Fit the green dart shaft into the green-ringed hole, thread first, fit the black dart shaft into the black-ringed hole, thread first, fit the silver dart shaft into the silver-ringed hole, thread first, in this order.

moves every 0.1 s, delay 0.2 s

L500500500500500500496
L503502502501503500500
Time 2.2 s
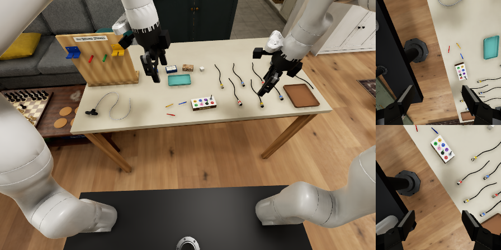C557 R572609357487599509546498589085e591515273 L479592356514599497517501599085e435521288

L507506504502506499488
L513513508504512499500
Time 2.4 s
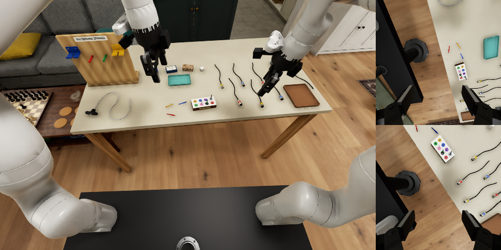C557 R572609357487599509546498589085e591515273 L479592356514599497519500598085e435521288

L519518512507518499481
L525523515509524500500
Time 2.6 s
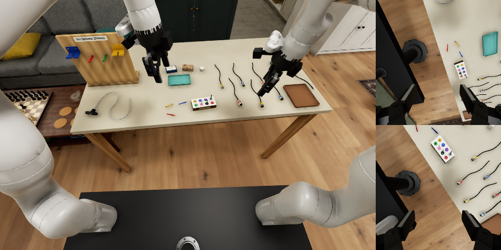C557 R572609357487599509546498589085e591515273 L482595358515599499527497596073e436521289

L529527518511528500500e502506513
L532530520512531500487e500507517
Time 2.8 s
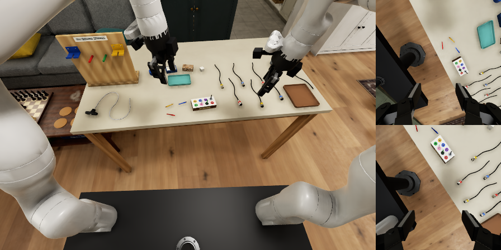C557 R572609357487599509546498589085e591515273 L487600361515599503544491590060e437522291

L533530521513532501500
L534531521513532502482
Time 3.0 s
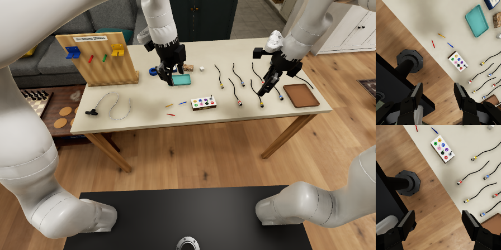C557 R572609357487599509546498589085e591515273 L494607366516598508563484576053e437524295

L535532520514532502500
L533532521514532503482
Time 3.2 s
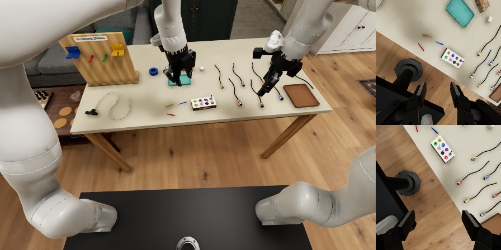C557 R572609357487599509546498589085e591515273 L502614370517598513580479556040e440527299

L533532521514532504500
L531533520514530505488
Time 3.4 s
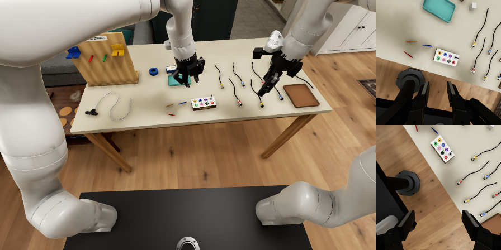C557 R572609357487599510546498589085e591515273 L509620375518597518592477532027e443529303

L528531517514528505500
L525530516513526506500
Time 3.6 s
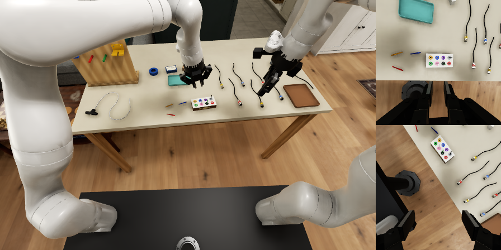C557 R572609357487599510546498589085e591515273 L516628380519595523597479508015e446533307

L521531515512525506500
L517532512511523506500
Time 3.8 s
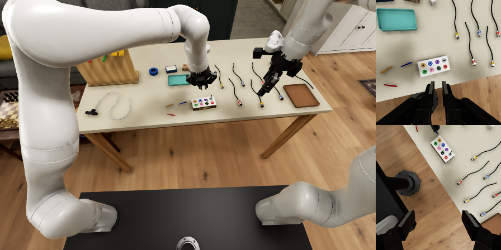C557 R572609357487599510546498589085e591515273 L522635383520594529598483486015e450536310

L510531510511520506500
L506526507509517505500
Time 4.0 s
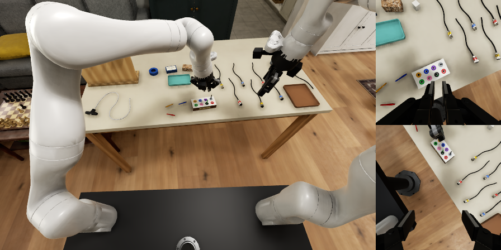C557 R572609357487599510546498589085e591515273 L525642386521592532594490467015e452540313

L502518504506512504500
L501509502504506502500
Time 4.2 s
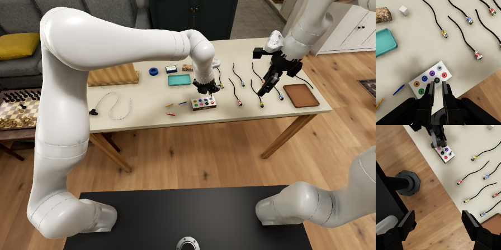C557 R572609357487599509546498589085e591515273 L527648387522591535589497454015e454542315

hold
L500501500
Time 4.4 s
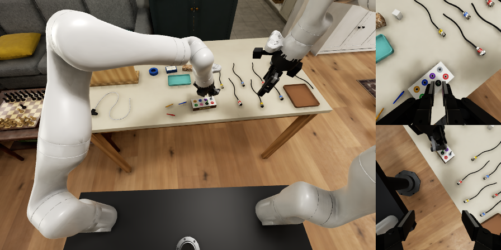C557 R572609357487599509546498589085e591515273 L527650388522590537586500449015e454542316

L500500500500500500500
L500500500
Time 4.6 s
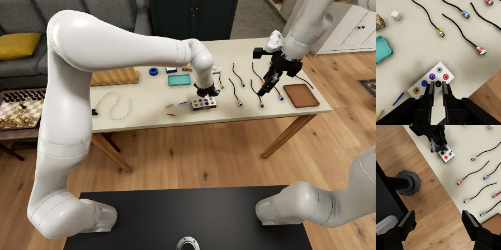C557 R572609357487599509546498589085e591515273 L527651388522590537586500449015e454542315

hold
L499503501
L500509500
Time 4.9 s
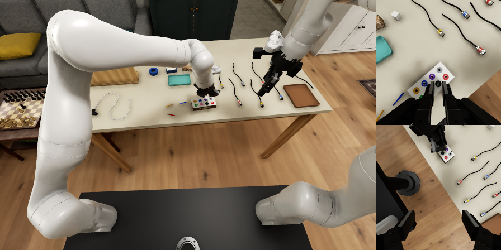C557 R572609357487599509546498589085e591515273 L527650388522590537586500449015e454542316

L500518499
L500523499
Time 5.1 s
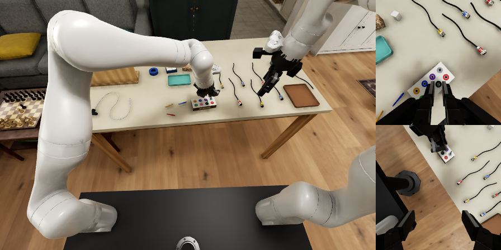C557 R572609357487599509546498589085e591515273 L527652388522590537586500449015e455543316

L500523499
L500519500
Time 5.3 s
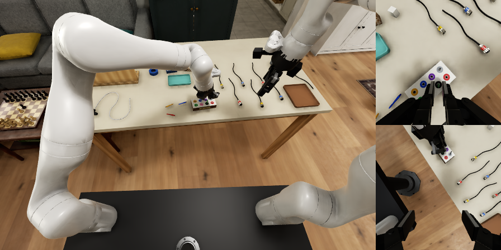C557 R572609357487599509546498589085e591515273 L527657388522590537586500449015e456545317

L501512499500500500485
L500507500500500500500
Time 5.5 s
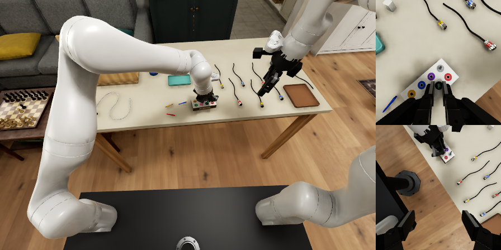C557 R572609357487599509546498589085e591515273 L527662388522590537586500449015e458546318

L500503500
hold
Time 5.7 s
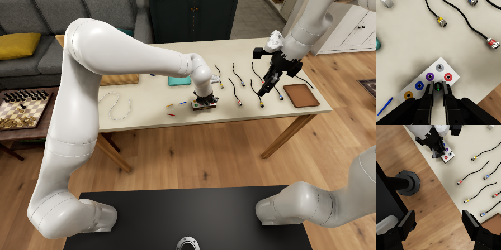C557 R572609357487599509546498589085e591515273 L528663388522590537586500449015e458547319

hold
hold
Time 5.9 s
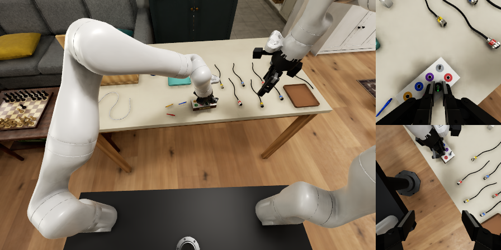C557 R572609357487599509546498589085e591515273 L527664388522590537586500449005e458547319

hold
hold
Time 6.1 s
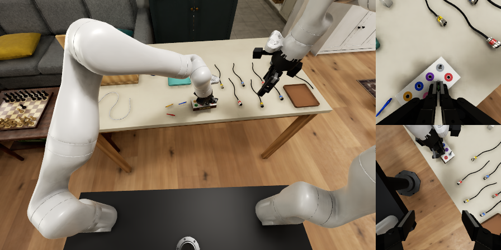C557 R572609357487599509546498589085e591515273 L527664388522590537586500449004e458547319

L500495501
L500490501
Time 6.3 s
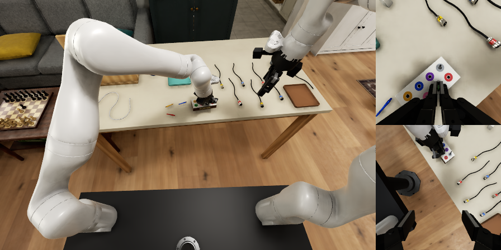C557 R572609357487599509546498589085e591515273 L527664388522590537586500449004e458547319

L500485500e497493494
L500482499
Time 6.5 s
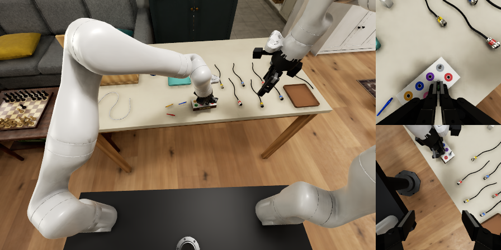C557 R572609357487599509546498589085e591515273 L527662388522590537586500449004e458546318

L501478500
L498475501
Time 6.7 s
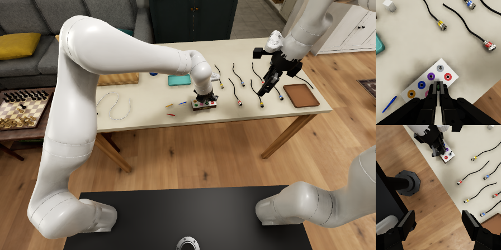C557 R572609357487599509546498589085e591515273 L527658387522590537586500449004e457544317

L489480498
L479487496
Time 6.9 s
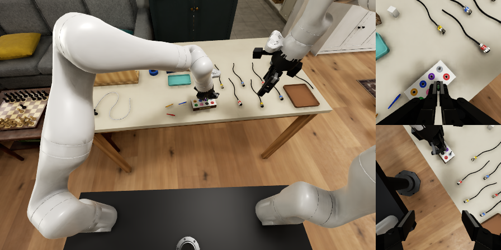C557 R572609357487599509546498589085e591515273 L527652388522590537586500449004e455542315

L470494495
L468501494
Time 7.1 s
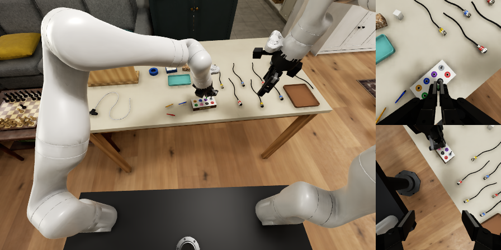C557 R572609357487599509546498589085e591515273 L523649387522590537586500449004e451539314

L478512495
L489519498
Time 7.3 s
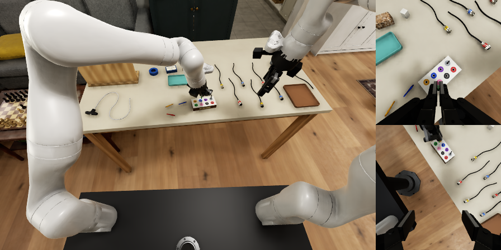C557 R572609357487599509546498589085e591515273 L516649385522590537586500449004e446536312

L496520499
R500500500 L498515500
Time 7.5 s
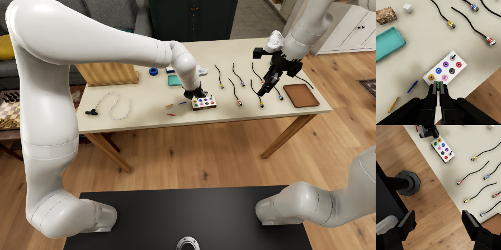C557 R572609357487599509546498589085e591515273 L513653385522590537586500449004e446537313

L500507500
hold
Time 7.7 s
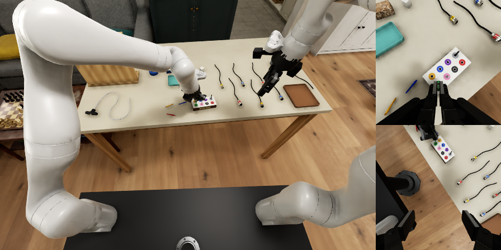C557 R572609357487599509546498589085e591515273 L512657385522590537586500449004e446538314

hold
L501500500
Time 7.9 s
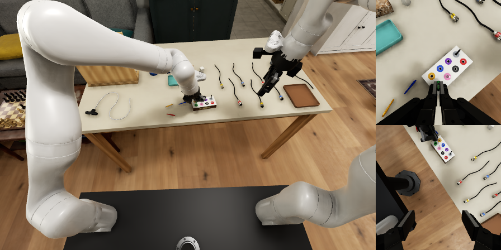C557 R572609357487599509546498589085e591515273 L512657385522590537586500449004e447538314

hold
L500502500
L500503500
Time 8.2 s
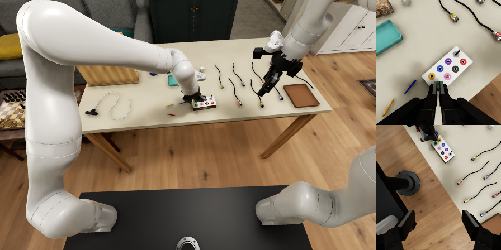C557 R572609357487599509546498589085e591515273 L513657385522590537586500449004e447538314

L500505499
L501506499
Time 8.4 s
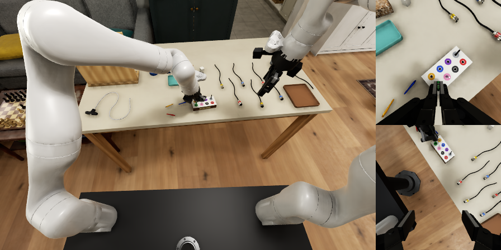C557 R572609357487599509546498589085e591515273 L513658385522590537586500449004e447538314

L500506500
L500506500
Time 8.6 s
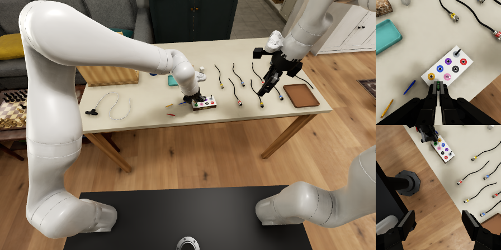C557 R572609357487599509546498589085e591515273 L513659385522590537586500449004e448539315

L500506500
L500506500
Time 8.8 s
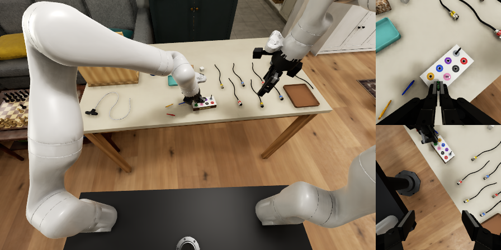C557 R572609357487599509546498589085e591515273 L513660385522590537586500449004e448539315

L500505500
L500505500
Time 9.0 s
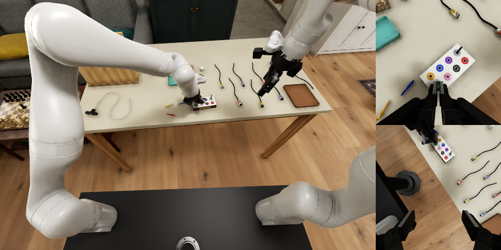C557 R572609357487599509546498589085e591515273 L513661385522590537586500449004e449540316

L500506500
L500506500
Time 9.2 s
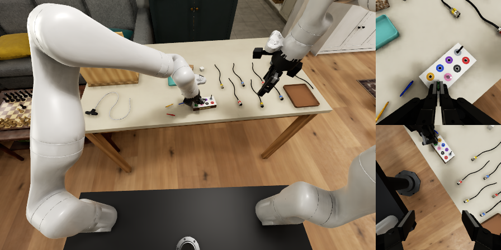C557 R572609357487599509546498589085e591515273 L513662385522590537586500449004e449540316

L500505500
hold
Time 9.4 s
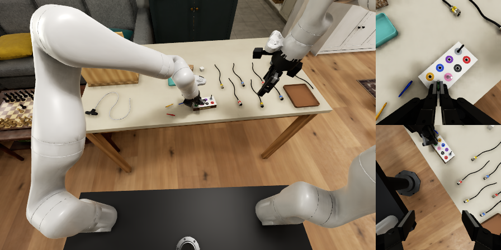C557 R572609357487599509546498589085e591515273 L513664385522590537586500449004e450541316

hold
L500500500
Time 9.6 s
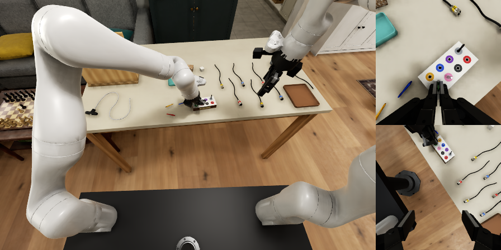C557 R568606362487599510547498588085e586512277 L509661389522590537586500449004e445538321

hold
hold
hold
L500500500500500500510
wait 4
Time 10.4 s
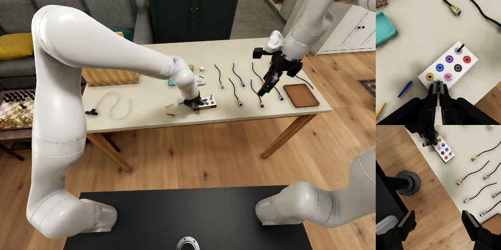C557 R572609357487599509546498589085e591515273 L513664385522590537586500449004e450541316

hold
L500498500
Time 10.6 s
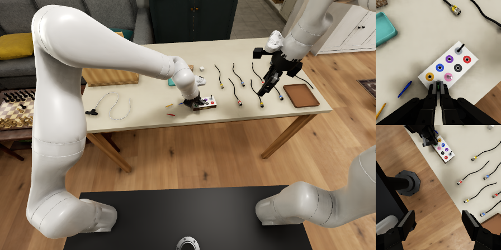C557 R572609357487599509546498589085e591515273 L513664385522590537586500449015e450541316

L500494500
L500488501
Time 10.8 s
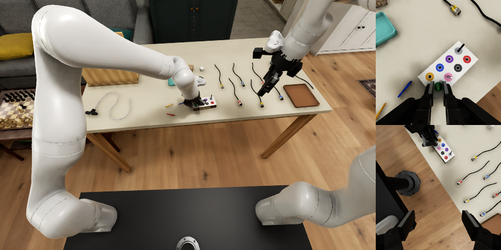C557 R572609357487599509546498589085e591515273 L513664385522590537586500449016e449541316

L500482501
L503480502
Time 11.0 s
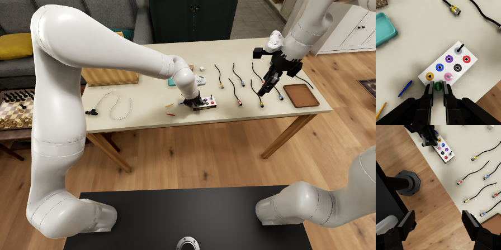C557 R572609357487599509546498589085e591515273 L513662385522590537586500449016e448540316

L511482506
L520488510500500500500
